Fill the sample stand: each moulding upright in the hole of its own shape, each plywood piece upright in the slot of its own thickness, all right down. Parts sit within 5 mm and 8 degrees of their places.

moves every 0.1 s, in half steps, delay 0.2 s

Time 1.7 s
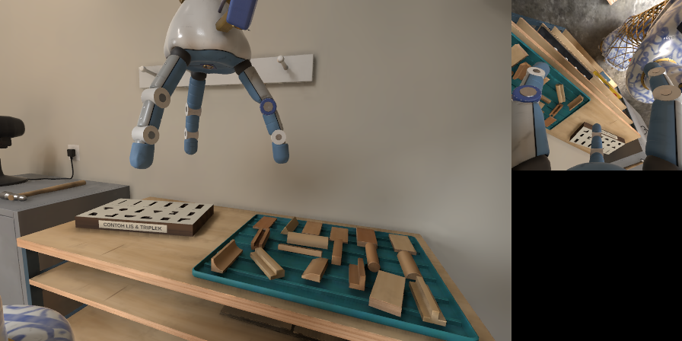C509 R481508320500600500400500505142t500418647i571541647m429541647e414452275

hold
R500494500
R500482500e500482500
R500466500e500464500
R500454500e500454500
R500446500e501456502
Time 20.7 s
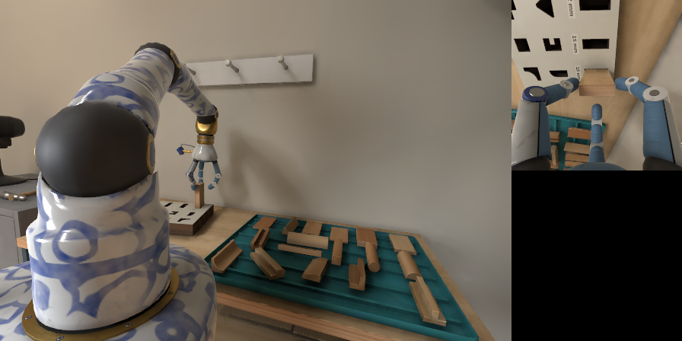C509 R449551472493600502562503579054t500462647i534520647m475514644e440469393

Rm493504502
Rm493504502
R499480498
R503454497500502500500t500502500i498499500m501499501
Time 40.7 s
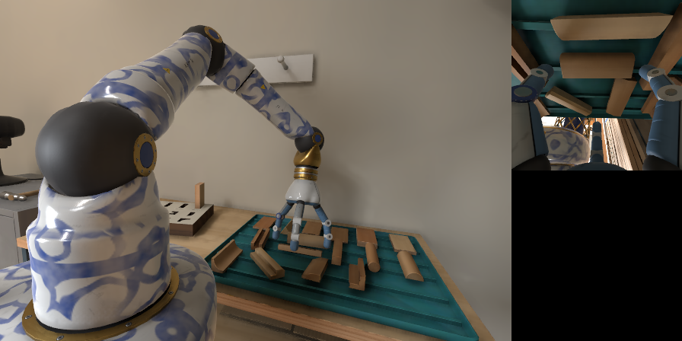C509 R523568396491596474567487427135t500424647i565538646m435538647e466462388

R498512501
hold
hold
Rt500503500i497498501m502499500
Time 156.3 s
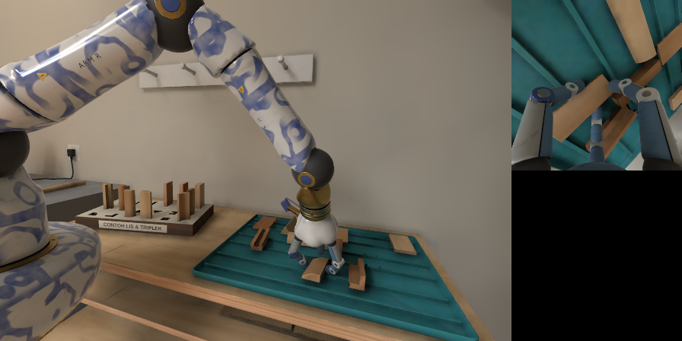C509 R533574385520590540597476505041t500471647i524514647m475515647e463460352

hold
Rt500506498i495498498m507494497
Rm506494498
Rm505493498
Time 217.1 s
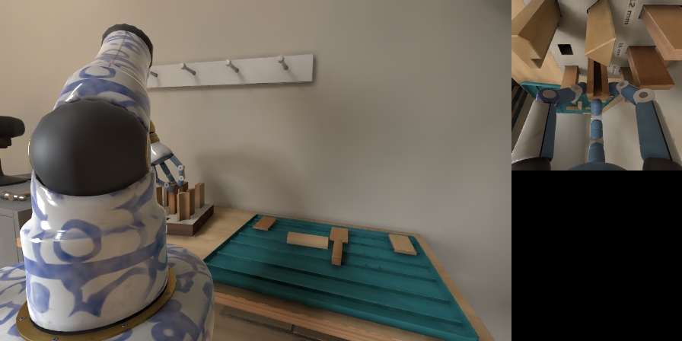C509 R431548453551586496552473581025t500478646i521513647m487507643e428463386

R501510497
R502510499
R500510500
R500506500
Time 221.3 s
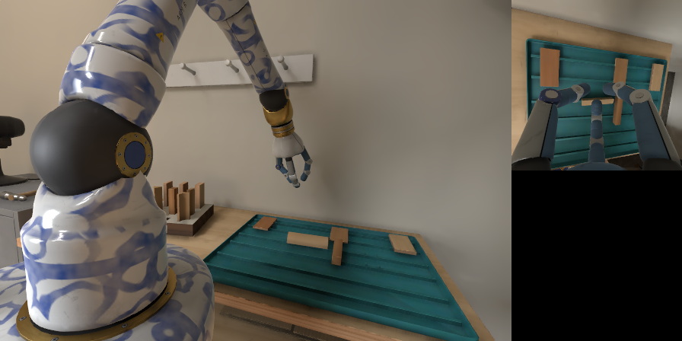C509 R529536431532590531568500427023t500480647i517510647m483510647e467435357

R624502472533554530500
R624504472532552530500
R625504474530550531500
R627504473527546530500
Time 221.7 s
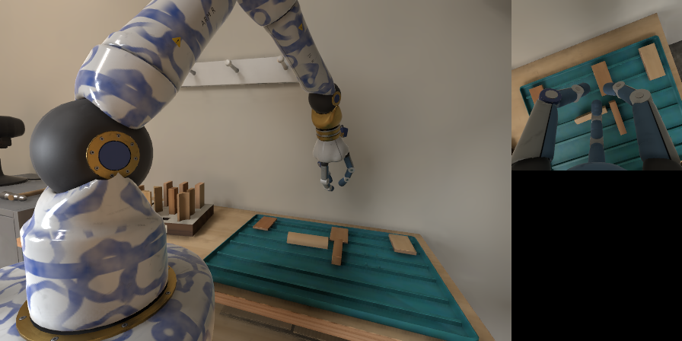C509 R555537426527588540531531410024t500480647i517510647m483510647e484439354

R628504470525542529500
R624518472522538528500
R617536475519534525500
R591568481514526518500
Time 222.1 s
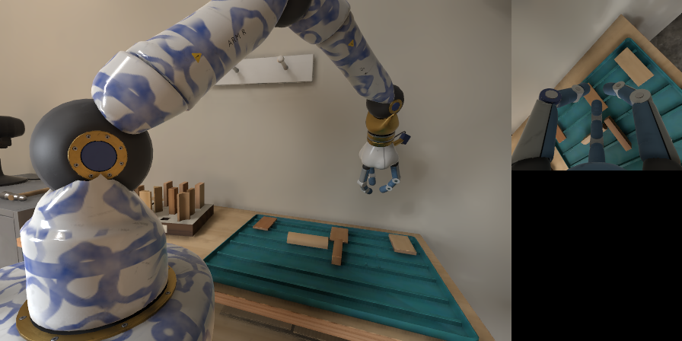C509 R582538420522585548492550414024t500480647i517510647m483510647e502450352

R559594487509516512500
R527592493504508505500
R508572499
R498540501
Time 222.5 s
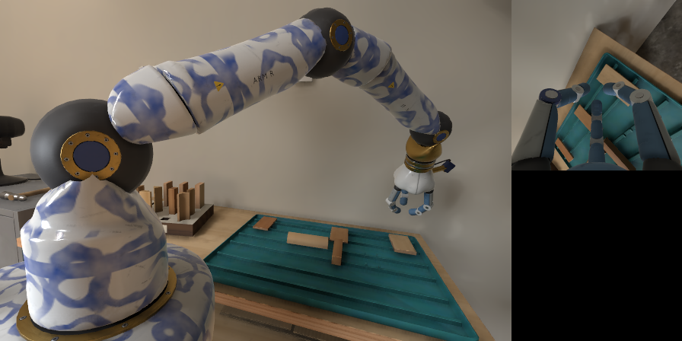C509 R599553416519584552471555422024t500480647i517510647m483510647e518469351

R496516501
hold
hold
hold
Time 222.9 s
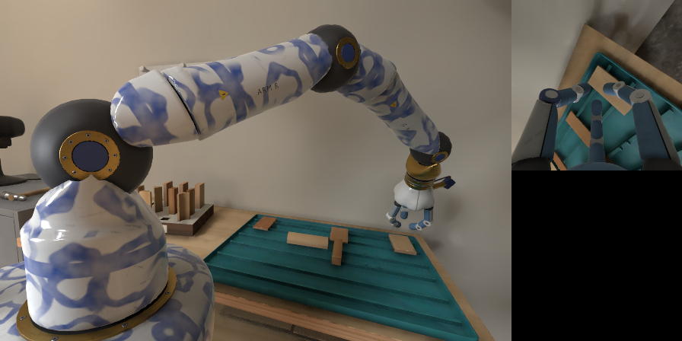C509 R600560416519583552471555422024t500480647i517510647m483510647e521474352

hold
R498512501
R498526501
R498538501
R497542499
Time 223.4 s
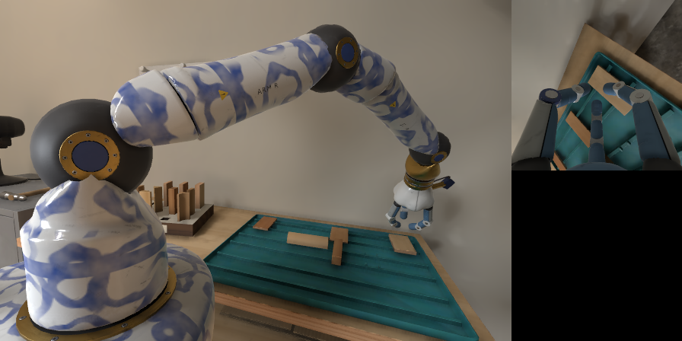C509 R599562416519583552471555422024t500480647i517510647m483510647e521475352

R497534499
R499526498
R500514500
hold
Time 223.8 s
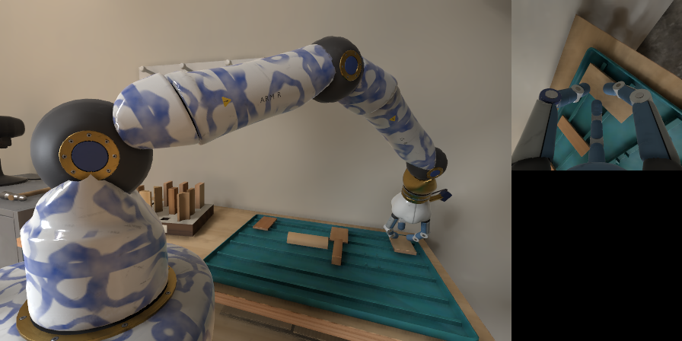C509 R599569416519583552471555422024t500480647i517510647m483510647e523478352

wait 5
Ri500501500
R494502502m499501500
R491502504
R485500506i500502500
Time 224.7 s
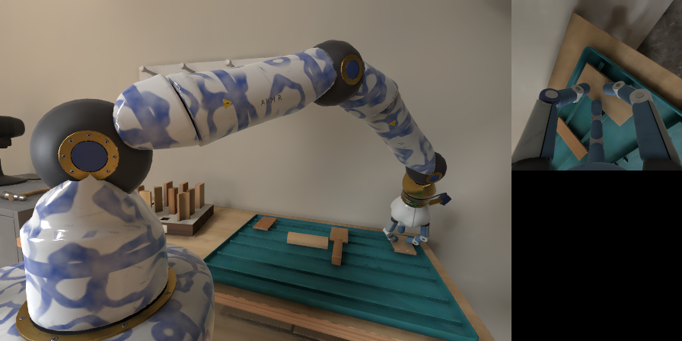C509 R599571416519583552471555422023t500480647i517509647m483509646e523479352

R481500507m499502501
R483500507e497488493
R488498503499500498500i501502501e499490492
R494480500499494496500m498502501e493484494
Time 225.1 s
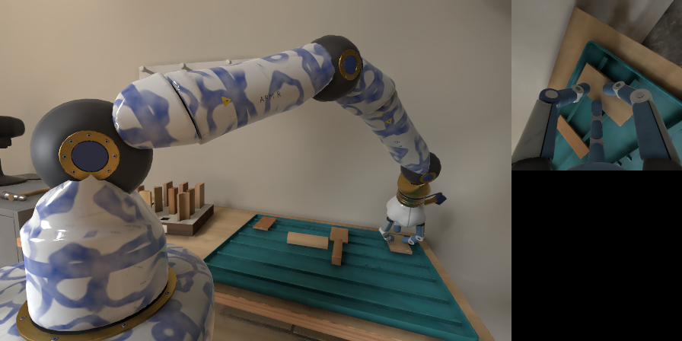C509 R595571418519583552471555422023t500480647i517510646m483510646e522476352

R497464499497486493500t500497500i503502501m495503501e490478497
R499468498491470484500t500492500i508504500m492504500e495484498
R501484497486456475500t500486500i512506500m489506500e499496498
R502494499482448471500t500483500i515508500m486508500e502502499
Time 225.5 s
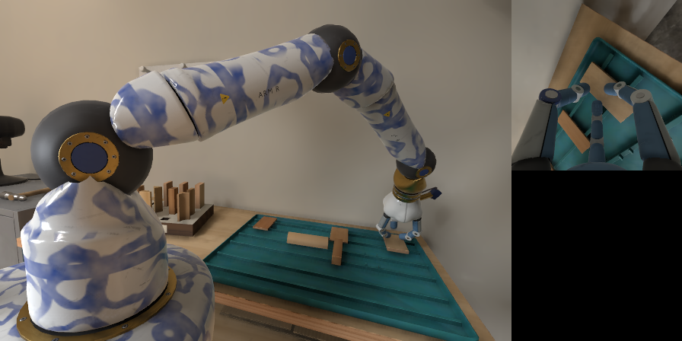C509 R594567418520583552476555420026t500479647i518511647m482511647e521474351

R500496500482444471500t500485500i514507500m487507500
R499494498482442471500
R501494497481440469500
R500494500481438469500
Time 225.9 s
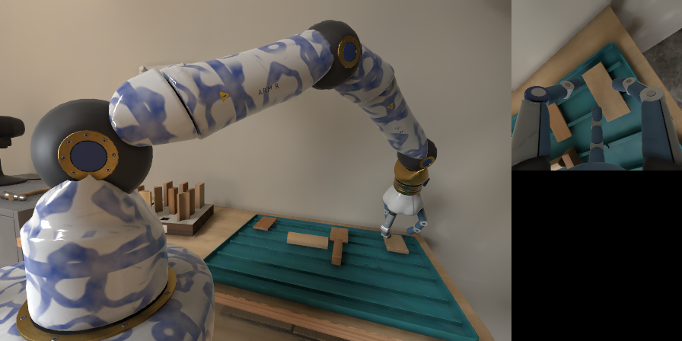C509 R594565417518586548523544413062t500460647i534520647m466520647e521473351

R500496500482438471500
R501496497483438473500
R501496497483438473500
R499496498483436473500
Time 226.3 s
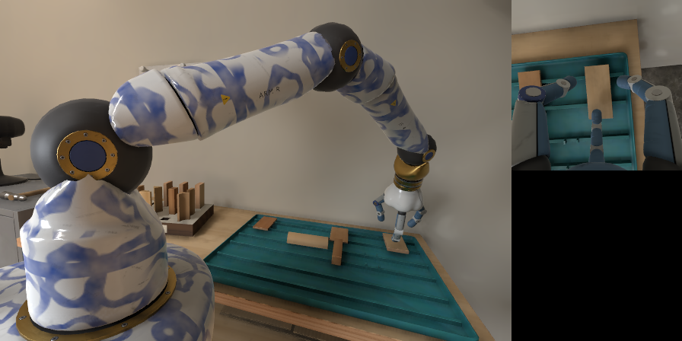C509 R594564417516588544563525426068t500458647i537521647m464521647e521474351

R500496500483436474500
R501496497484440476500
R501496497485442478500
R499494496485442478500
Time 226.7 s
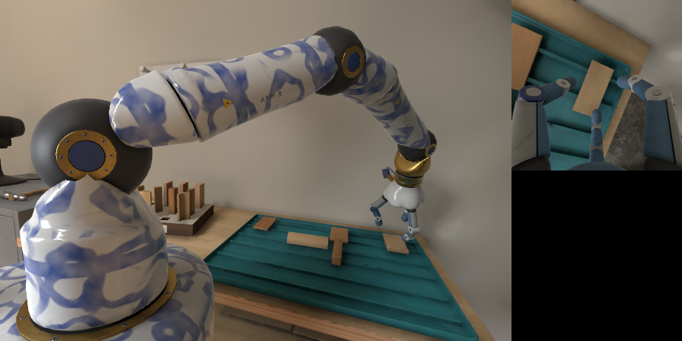C509 R594563416515591540593502462069t500458647i537521647m464521647e522476350

R498496494487446479500
R496502480490462487500
R493506466495482493500
R494504474499494498500
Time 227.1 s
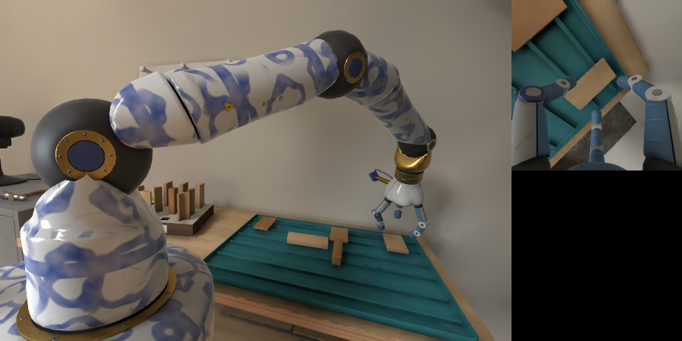C509 R594563415513593536598483508069t500458647i537521647m464521647e523476349

hold
hold
hold
R498512501500502500500
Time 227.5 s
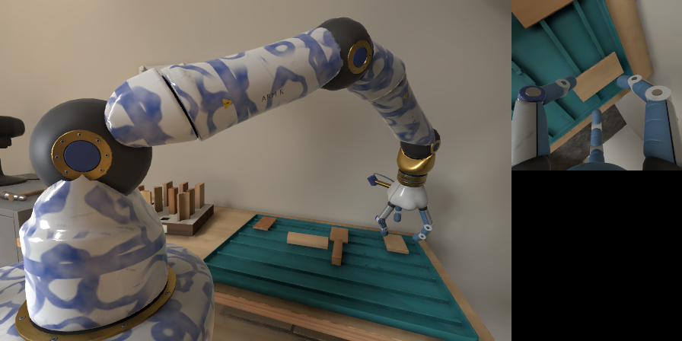C509 R593563411513593535597481513069t500458647i537521647m464521647e523474346

R496526501500504500500
R496536501
R498540501
R500534500
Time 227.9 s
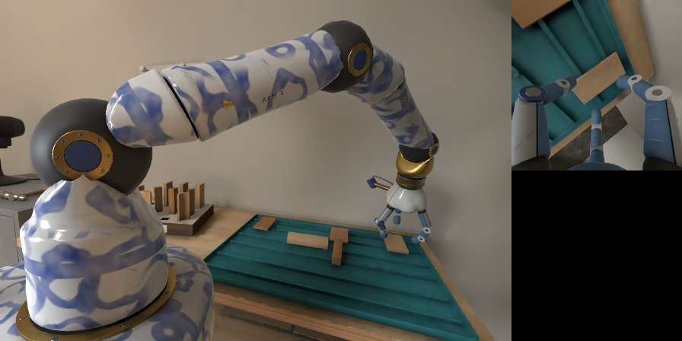C509 R593567411513593535598481512069t500458647i537521647m464521647e524476347

R500524500t500503500i497499500m503498500
R500512500t500505500i495498500m505497500
R500506500t500505500
Rt500505500i495497500m505497500
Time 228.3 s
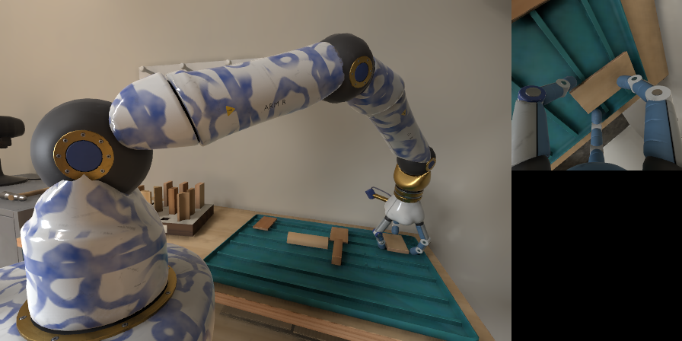C509 R593573411513593535598482511068t500458647i537521647m464521647e525479348

Rt500502499i498498499m503499499
Rt500503499i496498499m504498499
Rt500504499i496498499m505497499
Rm504496499
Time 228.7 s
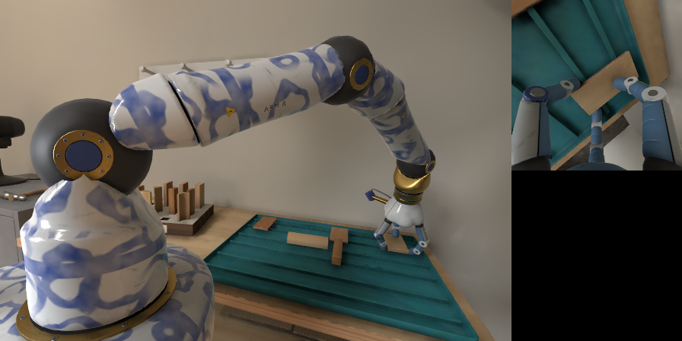C509 R593574411514593535598481511057t500463647i532518647m468519647e525479348

Rm503496499
R500496500
R500484500
R500470500
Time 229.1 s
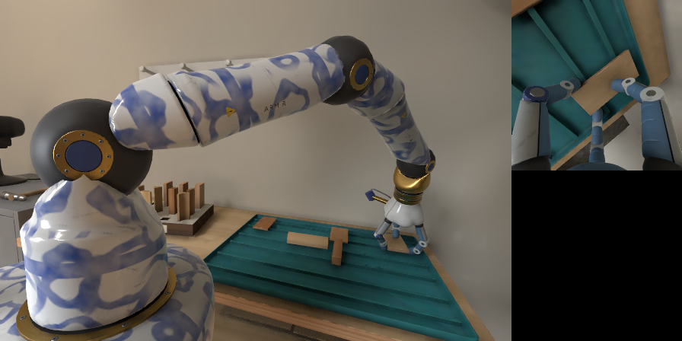C509 R593574411514593535598481511053t500464646i528516646m470519647e525479348

R501456504498500501500
R504446509
R506446519498500501500
R512450530498500501500
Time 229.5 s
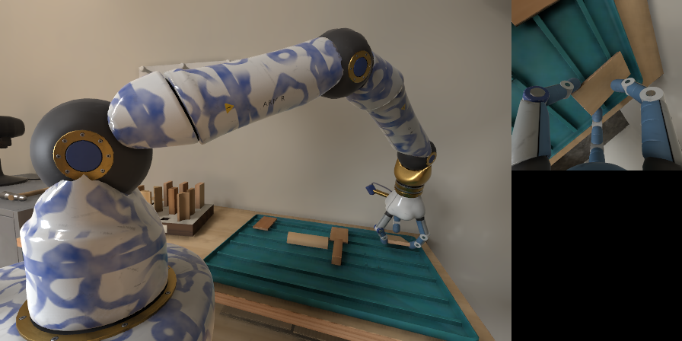C509 R593568411513593534598482511053t500464646i528516646m470519647e524476348

R515456537
R515458537498500501500
R511454528
R506448519
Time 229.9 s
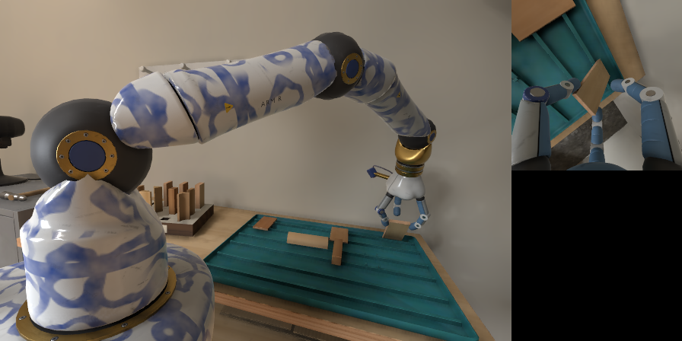C509 R595558417513593533598482512053t500464646i528516646m470519647e522477352

R504452509
R502462506500500500500
R501480502
hold
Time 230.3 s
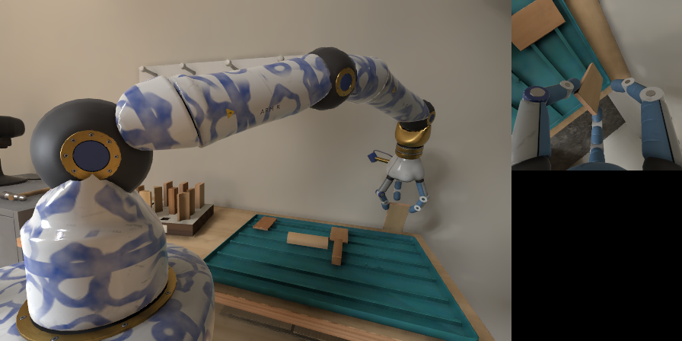C509 R597548421513594533598483512053t500464646i528516646m470519647e521480356

hold
hold
Rt500504499i498499499m504494498
Rt500507498i495497498m507492497
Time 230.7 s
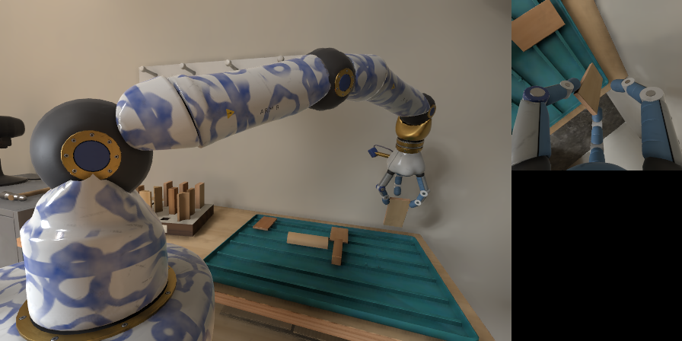C509 R597545422513594533598483512053t500464646i528516646m470519647e521480357

R500496500
R500480500t500508499i496497499m507492498
R500462500
R499454498
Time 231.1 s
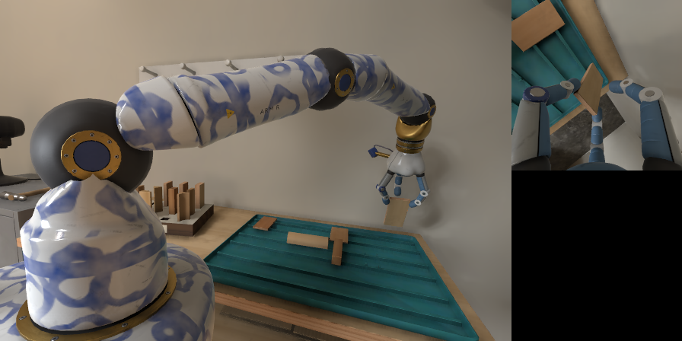C509 R597545422513594533598483512050t500464646i524514645m470518646e521480357

R499458498
R500474500
hold
hold
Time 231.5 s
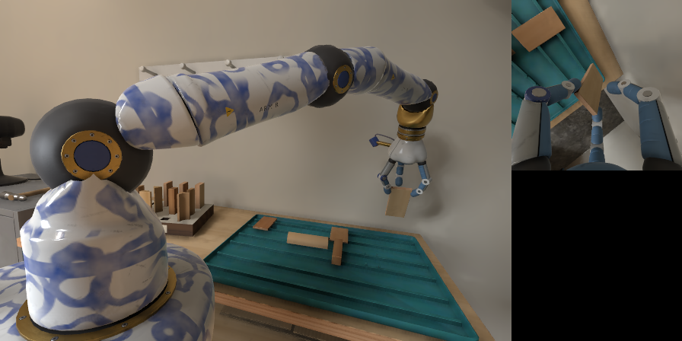C509 R597537422513594533598483512048t500465647i523513644m470518647e521479357

hold
hold
B500506500
Rt500507498m507490497 B500517500
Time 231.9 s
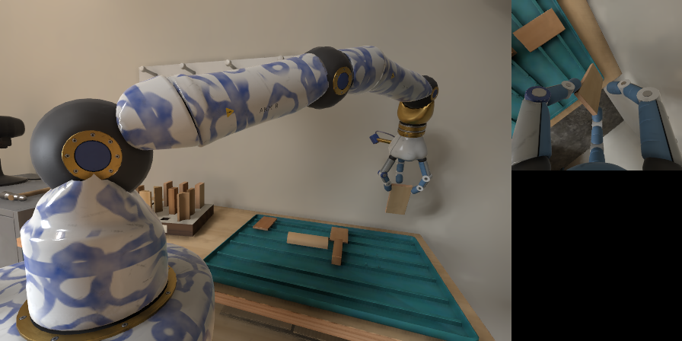C509 R597536422513594533598483512048t500465647i522513644m470518647e521480357

B500530500
B500540500
B500547500
B500552500
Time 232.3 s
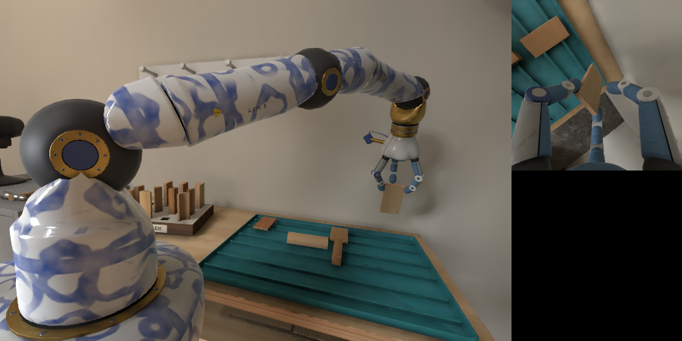C509 R591536424512594533598483512048t500465647i522513644m470518647e515480360

B500554500
B499553500
B499548501
B500541501
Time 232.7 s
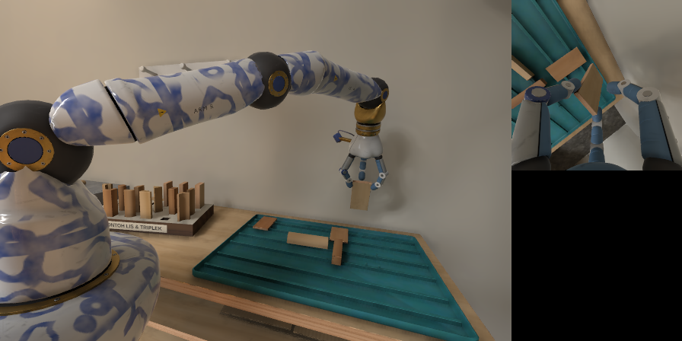C509 R571536431513594533598483512048t500465647i522513644m470518647e494480367

B500531500
B500519500
B500508500
hold
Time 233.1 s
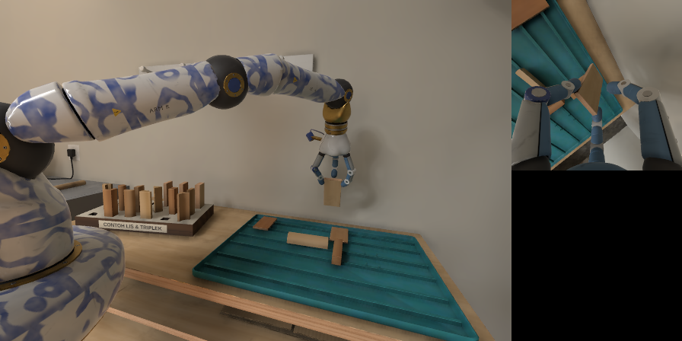C509 R553536438513594532598483512048t500465647i522513644m470518647e476480374

hold
hold
R498496501
R488488503
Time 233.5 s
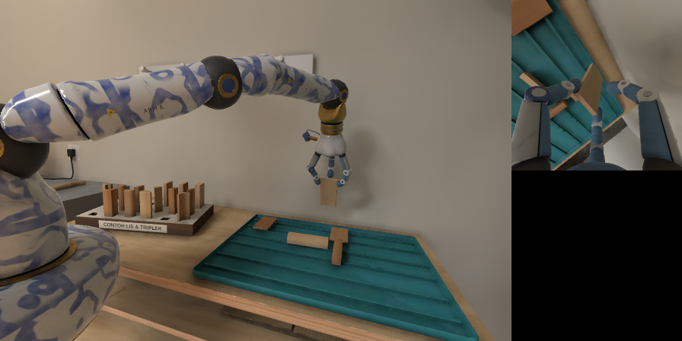C509 R552536438513594533598483512048t500465647i522513644m470518647e476480374

R471478507500498500500
R439468516497492497500
R410468523495484493500
R388470527492476490500
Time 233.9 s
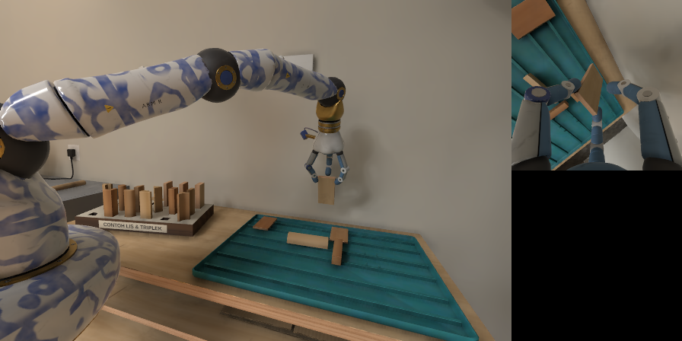C509 R549534439512594533598483512048t500465647i522513644m470518647e474475373

R382474528489470489500m506490498
R378480529487466488500
R379484531487464488500
R379484531485460489500
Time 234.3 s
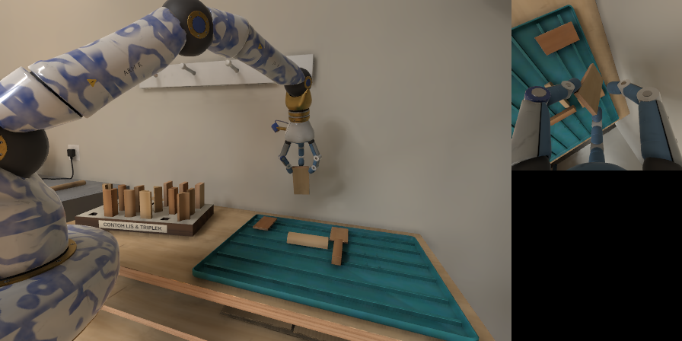C509 R528527445514594530593477529048t500465647i522513644m470518647e460454371

R379482531483458490500
R379482531482456488500
R381484530482454488500
R381484530482452488500
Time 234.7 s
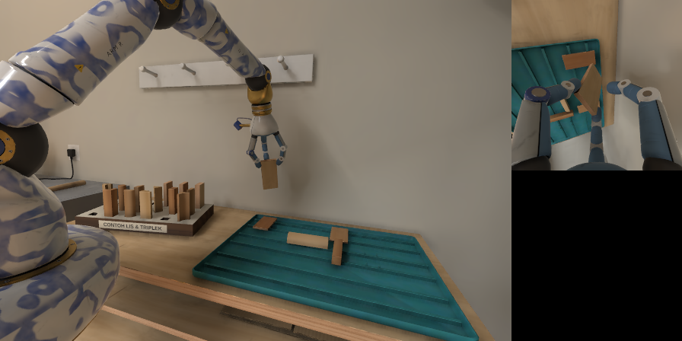C509 R502524451515596524578473556048t500465647i522513644m469517647e446444372

R381484530480452488500e461488511
R379482531481452490500
R381484530481452490500
R379484531480452493500
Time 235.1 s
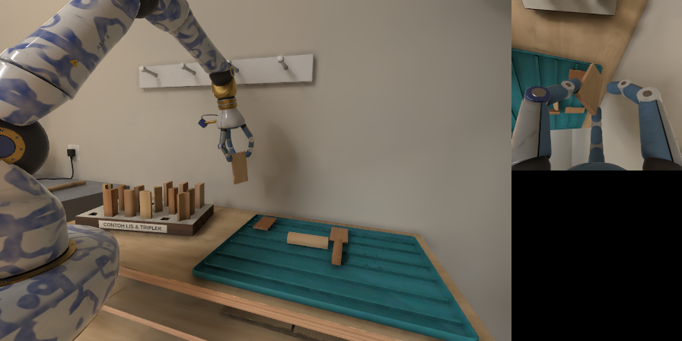C509 R476520458518597517551476583048t500465647i522513644m469517647e436439374

R379482531480452493500m508491497
R382484532483454494500
R381484530483456494500
R381486530483458496500
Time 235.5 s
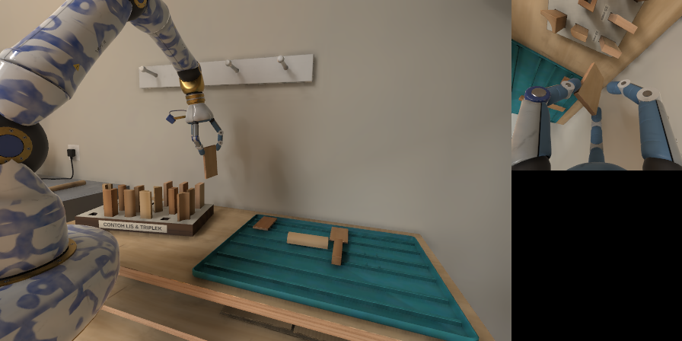C509 R451517464520598510517487598048t500465647i522513644m469518647e428439379

R379490531483460496500
R381504530484464498500
R383520530486468497500
R395546527488474498500
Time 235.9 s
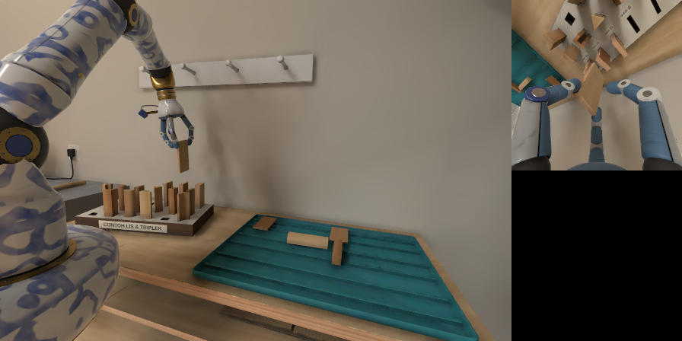C509 R422514471522598503482501598048t500465647i522513644m469518647e417446391

R410572523491478499500
R436592517e480546540
R460600512e491538532
R481584506
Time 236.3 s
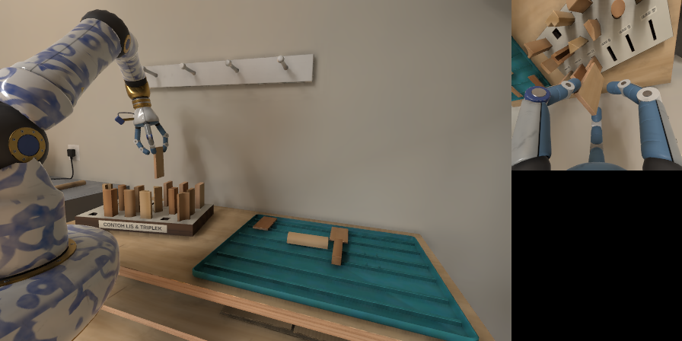C509 R403523476523597499466509594048t500465647i522513644m469518647e410453399

R493560503
R500530500
hold
R502500499
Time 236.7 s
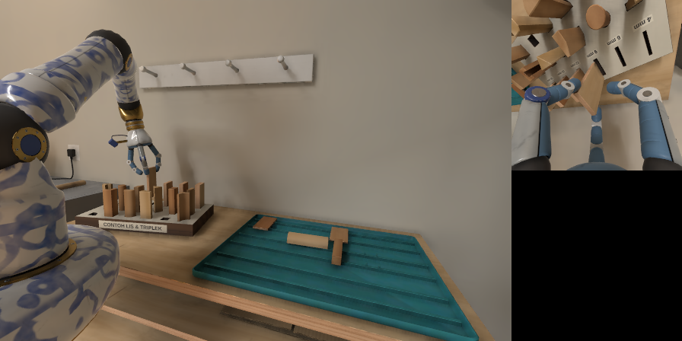C509 R397541478523597499464509593048t500465647i522513644m469518647e408460404

hold
R500500500500498500500
R500504500
R502508499500496500500
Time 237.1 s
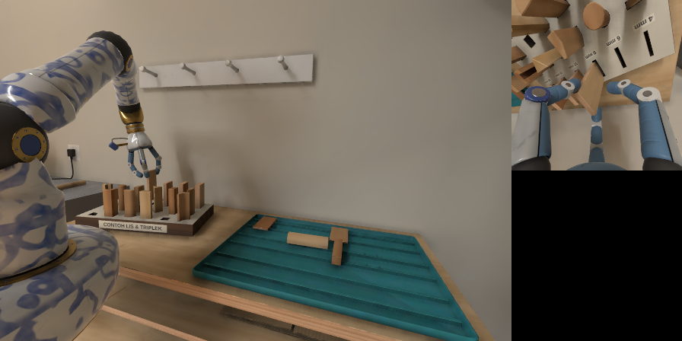C509 R397542478522597499464509593048t500465647i522513644m469518647e409460404

R502510499498494501500
R502510499
R500510500500498500500
R500508500m508492497
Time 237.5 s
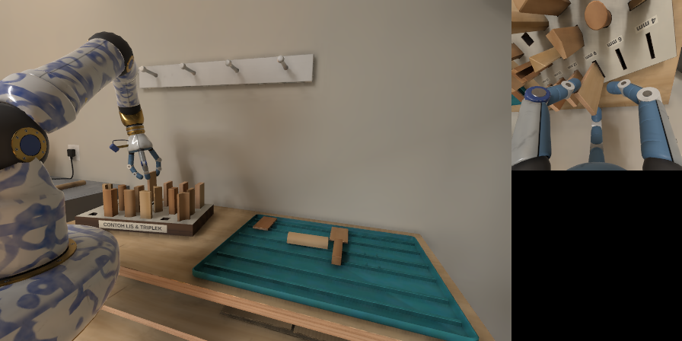C509 R397544478522598499461510592048t500465647i522513644m469518647e409460405

R500506500
R500506500
R500506500
R500506500
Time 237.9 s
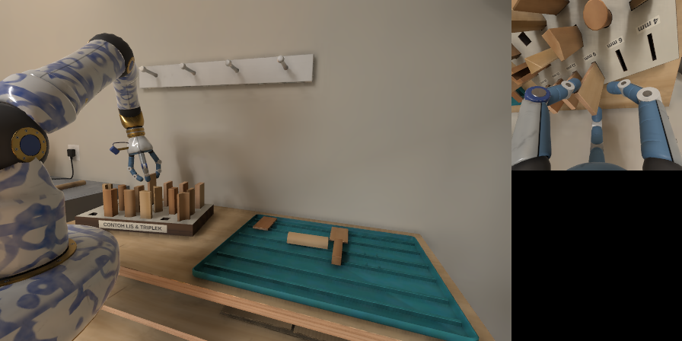C509 R397546478522597499461510591048t500465647i522513644m470518647e409461405

R500508500
R500510500
R500510500
R500510500
